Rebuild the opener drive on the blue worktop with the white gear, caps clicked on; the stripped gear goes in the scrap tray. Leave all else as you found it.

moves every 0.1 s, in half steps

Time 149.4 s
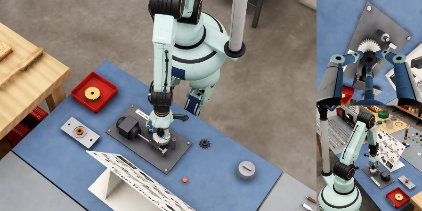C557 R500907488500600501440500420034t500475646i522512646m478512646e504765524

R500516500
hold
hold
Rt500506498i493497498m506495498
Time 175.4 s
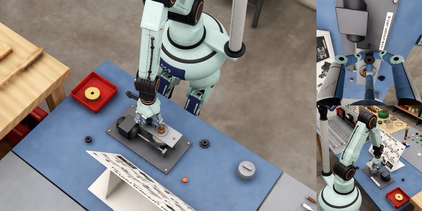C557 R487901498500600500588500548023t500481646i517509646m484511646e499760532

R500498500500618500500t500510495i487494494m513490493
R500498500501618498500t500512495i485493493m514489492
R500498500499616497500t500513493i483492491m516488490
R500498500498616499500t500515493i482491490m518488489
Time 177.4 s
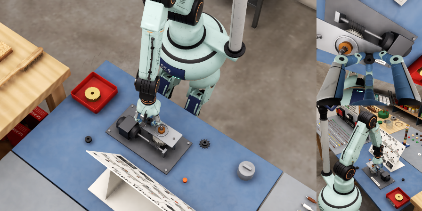C557 R487901498500600500434500575021t500481646i516509645m483509646e499760532

R499498502500616500500t500504499i495498498m505497498
R500498500501608498500t500499500i501501500m499501500
R500500500500568500500t500497500i503502500m497502500
Rt500495500i504503500m496502500
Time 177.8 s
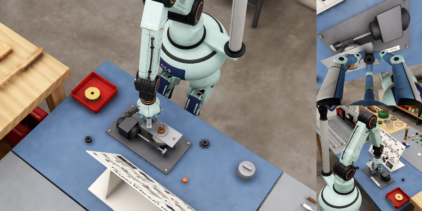C557 R487901498500600500497500600025t500480647i518510646m482510647e499760532

R500500500500504500500t500493500i506504501m494503500
Ri505503501
hold
R500500500500492500500
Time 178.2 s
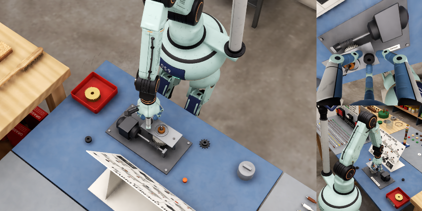C557 R487901498500600500502500600038t500473647i523513646m477513647e499760532

R500500500500450500500
R500500500500406500500
R500500500499388502500
R500500500499382502500
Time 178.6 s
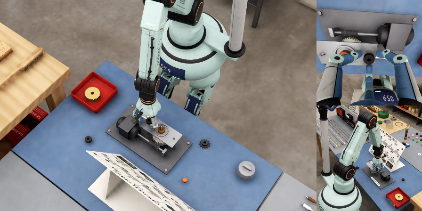C557 R487901498500600500447500585039t500472647i523514647m476514647e499760532

R500500500501384503500
R500500500502384501500
R500500500500382500500
R500500500500384500500
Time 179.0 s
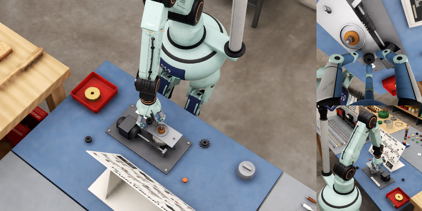C557 R487901498500600500403500524039t500472647i523514647m476514647e499760532

R500500500499382502500
R500500500499382502500
R500500500500382500500
R500500500502382501500
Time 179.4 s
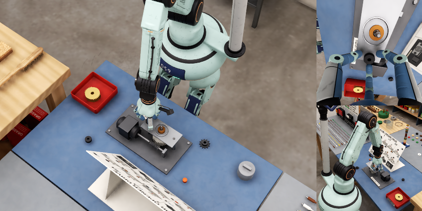C557 R487901498500600500426500432039t500472647i523514647m476514647e499760532

R500500500501382503500
R500500500499382502500
R500500500500384500500
R500500500502382501500
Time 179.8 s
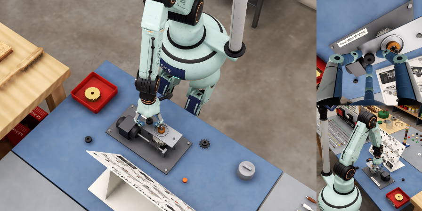C557 R487901498500600500506500400039t500472647i523514647m476514647e499760532

R500500500502382501500
R500500500499382502500
R500500500499384502500
R500498500500382500500
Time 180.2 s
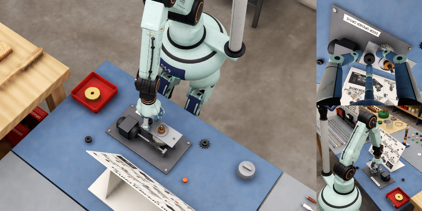C557 R487901498500600500574500432039t500472647i523514647m476514647e499760532

R500500500500384500500
R500500500499382502500
R500500500499382502500
R500500500501382503500t500505500i496498500m504498500
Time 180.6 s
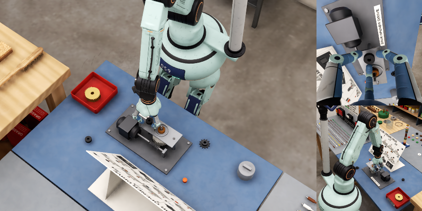C557 R487901498500600500597500524039t500472647i524514647m476514647e499760532

R500500500501382503500
R500500500500390500500t500505500i496498500m504498500
R500500500500434500500t500505500i496497500m504497500
R500500500500488500500t500501500i499499500m501499500
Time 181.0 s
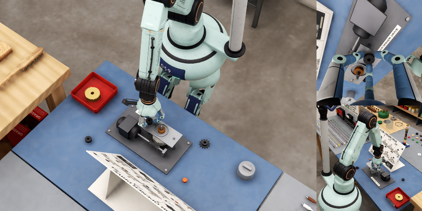C557 R487901498500600500559500581030t500477647i520512647m480512647e499760532

R500500500500548500500t500505498i494496497m506496497
R500500500500594500500t500510496i487493494m513493494
R500500500500614500500t500516492i481489489m519489489
R500500500498616499500i481491490m518489490
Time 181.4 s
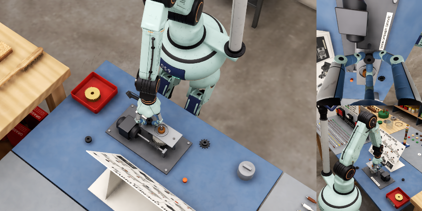C557 R487901498500600500588500548023t500481646i517509645m483510646e499760532

R500500500499616497500
R500498500501616498500m516488490
R500498500501616498500
R500500500500618500500t500513494
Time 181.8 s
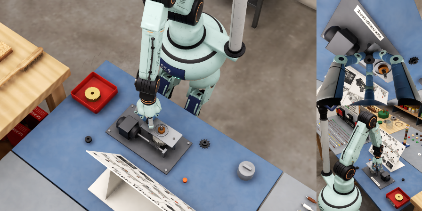C557 R487901498500600500589500454022t500481645i517509645m484510645e499760532

R500498500500618500500
R500498500501616498500
R500500500499616497500
R500498500498618499500
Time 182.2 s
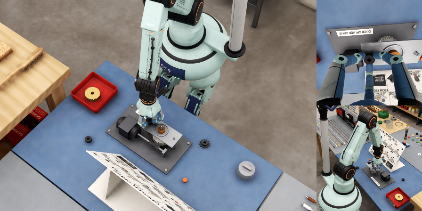C557 R487902498500600500521500402022t500481645i517509645m484510645e499760532

R500498500500616500500
R500500500501618498500
R498498499501618498500
R497498501500618500500
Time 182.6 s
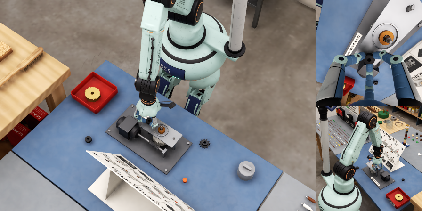C557 R487902498500600500447500415022t500481645i517509645m484510645e499760532

R499500502498616499500
R500498500498618499500i481493490m515488490
R500498500500618500500
R500500500501616498500
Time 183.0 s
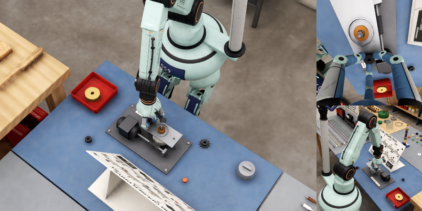C557 R487901498500600500401500486022t500481646i517509645m484510645e499760532

R499500502499616497500
R499498502500616500500
R500498500500616500500
R500500500500616500500t500511495i486494493m512491493
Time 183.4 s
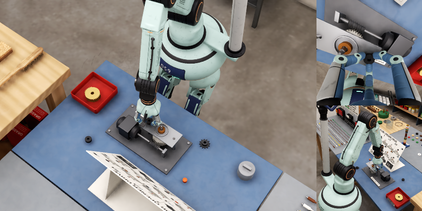C557 R487902498500600500433500574022t500481646i516509645m483509645e499760532

R500498500500618500500t500504499i495498498m504497498
R500498500500610500500t500499500i501500500m499500500
R500500500500568500500t500497500i503502500m498501500
Rt500495500i504503500m496502500
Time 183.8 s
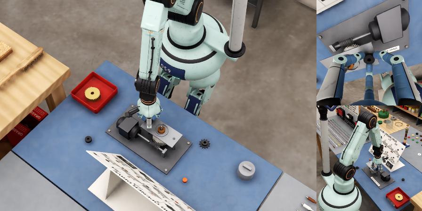C557 R487901498500600500500500600026t500479646i518509646m482511646e499760532

Rt500493500i505504500m495503500
Ri505503501m495503501
R500500500500492500500t500497500m497502501
R500500500500452500500
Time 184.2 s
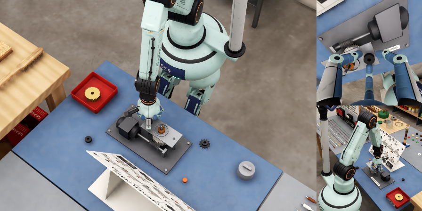C557 R487902498500600500501500600037t500473646i522513646m477513646e499760532

R500500500500406500500
R500500500500386500500
R500500500500384500500
R500500500499384502500
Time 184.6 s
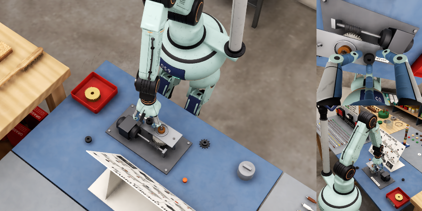C557 R487902498500600500438500578038t500473646i523513646m477514646e499760532

R500500500499382502500
R500500500500382500500
R500500500500384500500
R500500500500382500500
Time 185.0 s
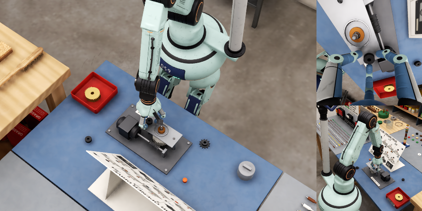C557 R487902498500600500400500490038t500473646i523513646m477514646e499760532

R500500500501384503500
R500500500501384503500
R500500500500380500500
R500500500500382500500
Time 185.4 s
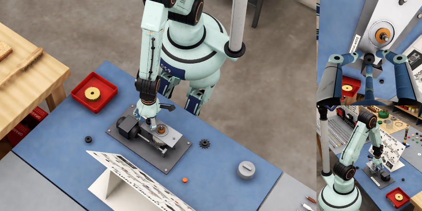C557 R487902498500600500444500417038t500473646i523513646m477514646e499760532

R500500500499382502500
R500498500499384502500
R500498500502382501500
R500500500502382501500
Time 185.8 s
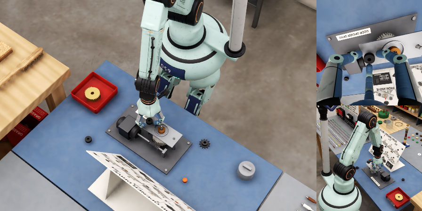C557 R487901498500600500517500402038t500473646i523513646m477514646e499760532

R500502500499382502500
R500500500499382502500
R500500500501382503500
R500500500502382501500
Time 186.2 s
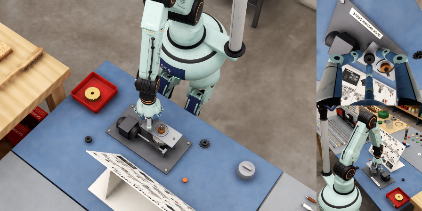C557 R487901498500600500592500461038t500473646i523513646m477514646e499760532

R500500500500384500500
R500500500499382502500
R500500500499382502500t500504500i496498500m504498500
R500500500500382500500
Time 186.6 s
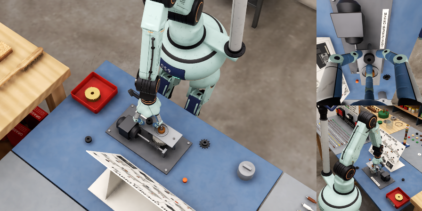C557 R487901498500600500589500546037t500473646i523513646m477513647e499760532

R500500500500390500500i496498500m504498500
R500500500499434502500t500504500i496498500m504497500
R500500500499488502500t500504500i496498500m504498500
R500500500500550500500m503498500
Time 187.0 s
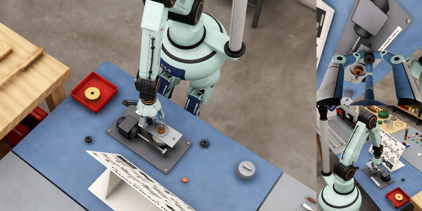C557 R487901498500600500557500582026t500479646i518511647m482511647e499760532

R500500500501594498500t500502499i495497498m505497498
R500500500501612498500t500508497i488494494m511492494
R500500500500616500500t500514493i481490489m518488489
R500500500500618500500t500514493i481490489m519488488
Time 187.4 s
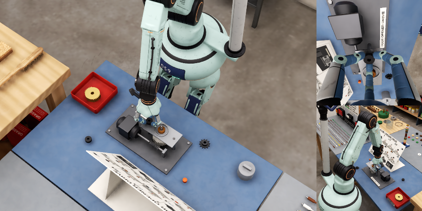C557 R487902498500600500598500519022t500480646i517509646m484510646e499760532

R498500499499616497500
R498498499499618497500
R500498500500618500500m518488489
R500498500500616500500
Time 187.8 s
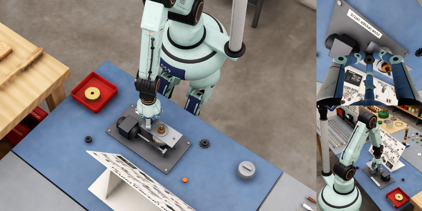C557 R487902498500600500577500437022t500481645i517509646m484510646e499760532

R500498500501616498500
R499498502501618498500
R499498502500620500500
R500498500498618499500
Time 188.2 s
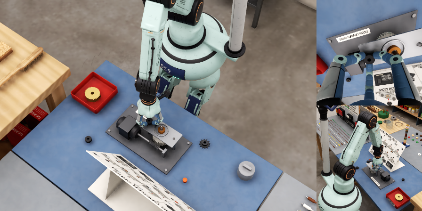C557 R487902498500600500501500400022t500481645i517509646m484510646e499760532

R500498500499616497500
R499498502499618497500
R500498500500618500500
R500498500500616500500
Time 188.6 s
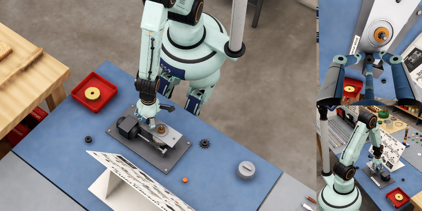C557 R487902498500600500424500435022t500481645i517509646m484510646e499760532

R500498500501616498500
R500498500499618497500
R500498500498616499500
R500498500500616500500
